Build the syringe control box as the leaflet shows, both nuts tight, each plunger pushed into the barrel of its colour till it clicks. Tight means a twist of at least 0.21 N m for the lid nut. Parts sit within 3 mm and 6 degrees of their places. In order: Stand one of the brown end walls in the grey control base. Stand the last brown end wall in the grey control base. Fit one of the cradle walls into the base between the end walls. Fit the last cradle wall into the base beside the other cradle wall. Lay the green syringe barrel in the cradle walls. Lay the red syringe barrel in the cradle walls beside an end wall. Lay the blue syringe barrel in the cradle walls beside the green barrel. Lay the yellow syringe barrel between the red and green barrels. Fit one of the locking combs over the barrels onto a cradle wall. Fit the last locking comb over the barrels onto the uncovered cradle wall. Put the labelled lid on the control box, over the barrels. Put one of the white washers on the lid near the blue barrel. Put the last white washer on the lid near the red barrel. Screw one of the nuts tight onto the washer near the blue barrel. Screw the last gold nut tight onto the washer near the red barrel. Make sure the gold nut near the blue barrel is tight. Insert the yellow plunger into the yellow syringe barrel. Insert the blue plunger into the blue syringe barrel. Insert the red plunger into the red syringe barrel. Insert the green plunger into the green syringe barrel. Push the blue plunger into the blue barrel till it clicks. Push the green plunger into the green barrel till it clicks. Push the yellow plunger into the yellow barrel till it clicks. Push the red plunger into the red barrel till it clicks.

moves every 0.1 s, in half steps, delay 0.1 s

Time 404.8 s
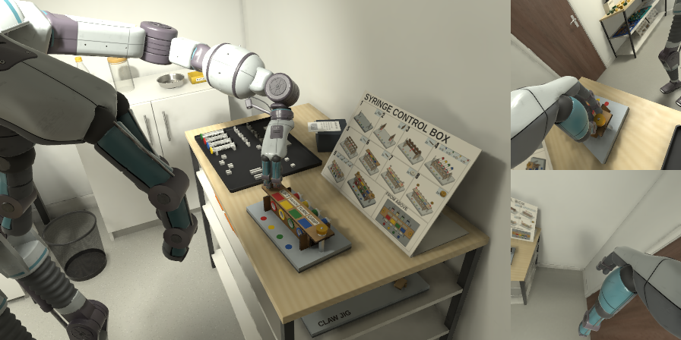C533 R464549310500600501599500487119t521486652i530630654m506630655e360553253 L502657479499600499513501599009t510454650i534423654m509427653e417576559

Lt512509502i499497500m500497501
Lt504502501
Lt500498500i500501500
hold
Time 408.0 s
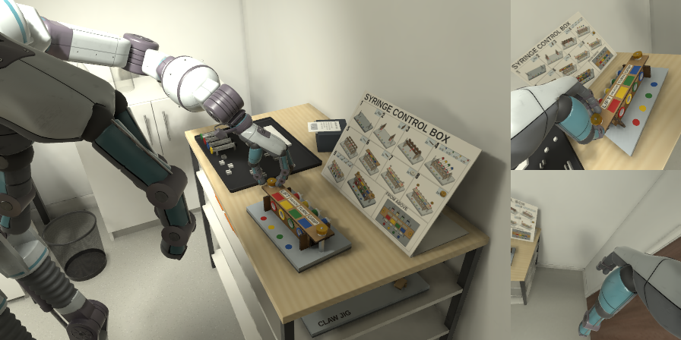C533 R464548310500600501599500487119t521486652i530630654m506630655e360553253 L499658479499600498400499499028t522466654i534418654m509418655e397588567

hold
L500500500502500499500
Lt500498500m500502500
L502502499500502500500t500494500i500504500m500505500
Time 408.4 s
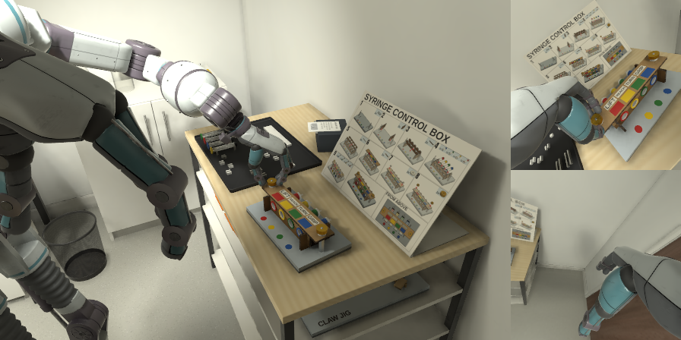C533 R464548310500600500599500487119t521486652i530630654m506630655e360553253 L500657479500600499401500488028t522466654i534418654m509418655e398591565

L502502499500504500500m500505500
L500500500500506500500t500494500i500504500m500501500
L500500500500508500500t500500499i500504500
L500502500500508500500t500498499i500500499m500502499
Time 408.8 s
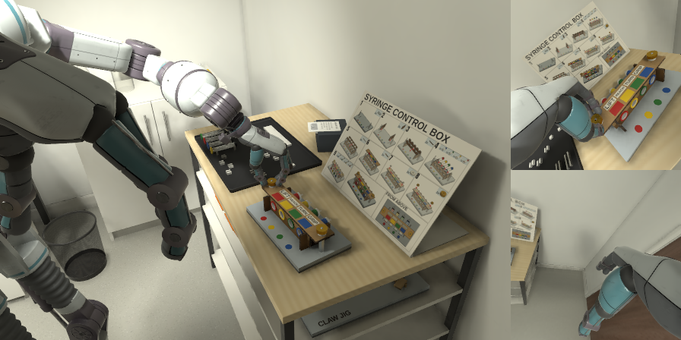C533 R464548310500600501599500487119t521486652i530630654m506630655e360553253 L500658479500600499400500490021t522463654i534422655m509421655e398591565

L500502500500512500500t500487496i499504498m500508497
L500502500500530500500t501477493i499508497m500512495
L501502502500548500500t502476493i499510498
L501500502500538500500t501476492i499510497m499512495
